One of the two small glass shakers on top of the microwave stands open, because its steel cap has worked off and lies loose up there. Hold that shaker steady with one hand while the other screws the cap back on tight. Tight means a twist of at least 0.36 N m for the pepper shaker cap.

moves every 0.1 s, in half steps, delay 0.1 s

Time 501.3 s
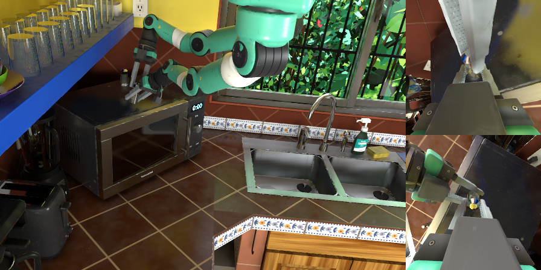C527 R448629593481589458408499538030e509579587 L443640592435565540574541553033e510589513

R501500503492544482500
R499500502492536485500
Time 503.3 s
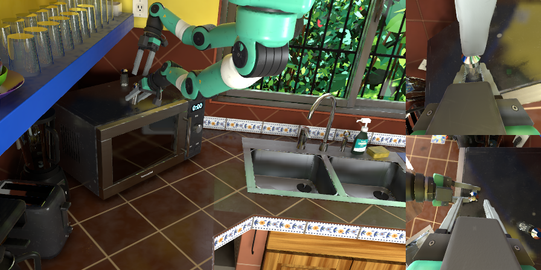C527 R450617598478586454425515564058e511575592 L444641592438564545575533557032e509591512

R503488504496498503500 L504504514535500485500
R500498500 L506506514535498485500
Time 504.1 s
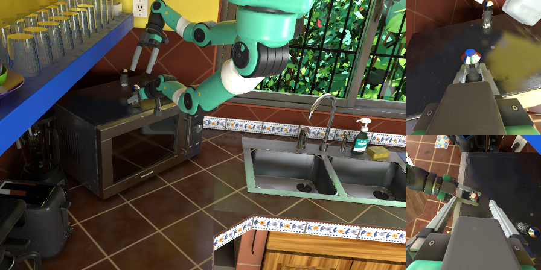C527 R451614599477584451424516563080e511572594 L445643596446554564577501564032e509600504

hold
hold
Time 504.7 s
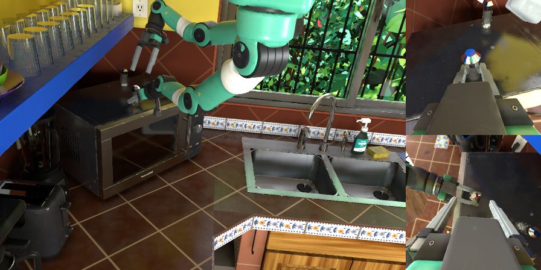C527 R451614599477584451424516563080e511572594 L445644596446554565577500564032e509600504

hold
L500498500
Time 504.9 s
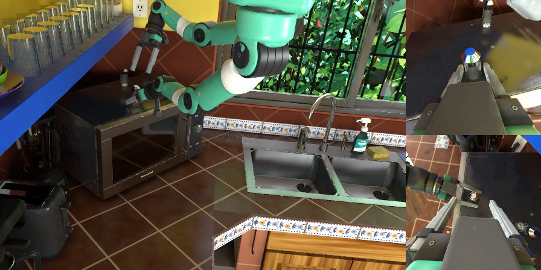C527 R451614599477584451424516563080e511572594 L445644596446554565577500564053e509600504

hold
L505498496
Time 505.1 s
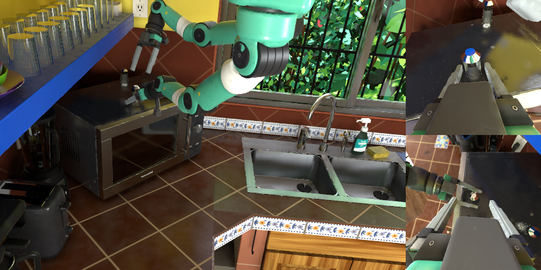C527 R451614599477584451424516563080e511572594 L445644596446554565577500564053e509600504

L514494482
L527490467
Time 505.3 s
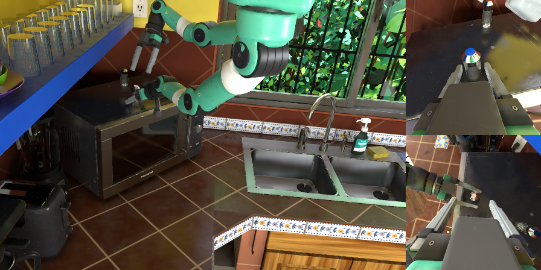C527 R451614599477584451424516563080e511572594 L446643596446554565577500564053e509600504

L541484449501500503500
L550478440504500505500
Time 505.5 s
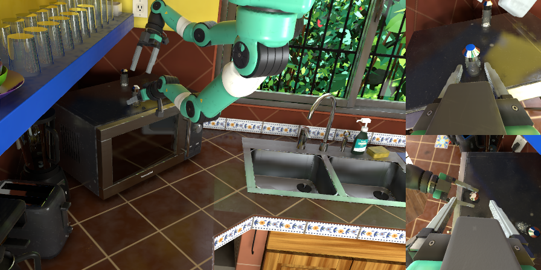C527 R451614599477584451424516563080e511572594 L448642592446554565577500564053e511604501

L554474436510502507500
L552472441513502509526
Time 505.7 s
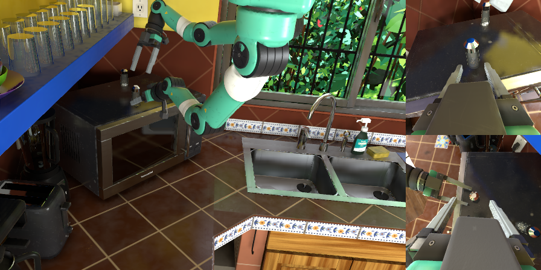C527 R451614599477584451424516563080e511572594 L453640586445552566577501564053e515610494

L544474451513502509500
L532480465510502507500
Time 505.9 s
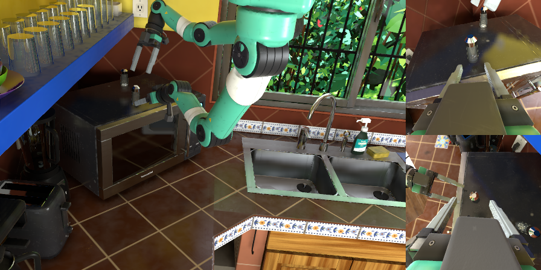C527 R451614599477584451424516563080e511572594 L458638581445548568578500563055e520616487

L518488480
hold
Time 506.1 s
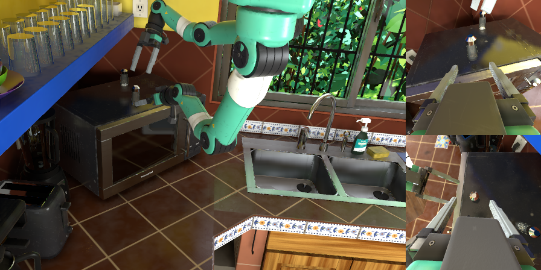C527 R451614599477584451424516563080e511572594 L461636578444545570578500562079e523619482

hold
hold
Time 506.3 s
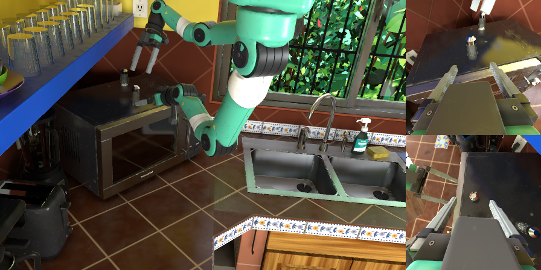C527 R451614599477584451424516563080e511572594 L461636577444544570578500562079e524620481

hold
hold
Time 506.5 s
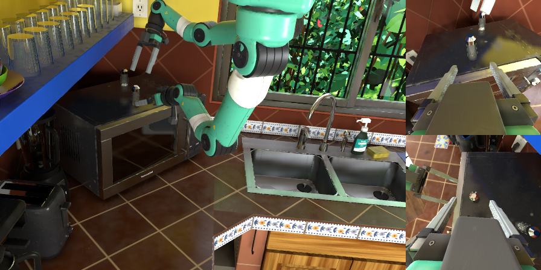C527 R451614599477584451424516563080e511572594 L461636577444544570578500562079e524620481

hold
hold
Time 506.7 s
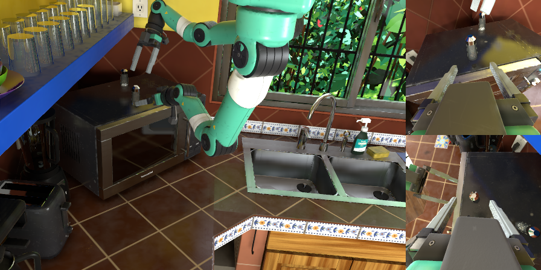C527 R451614599477584451424516563080e511572594 L461636577444544570578500562079e524620481

hold
hold
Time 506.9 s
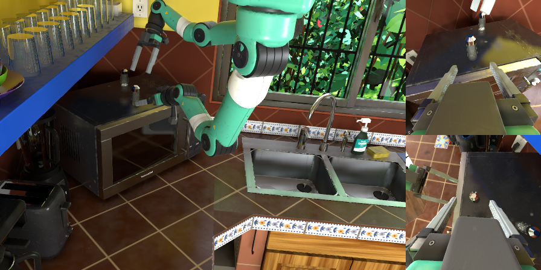C527 R451614599477584451424516563080e511572594 L461636577444544570578500562079e524620481

done
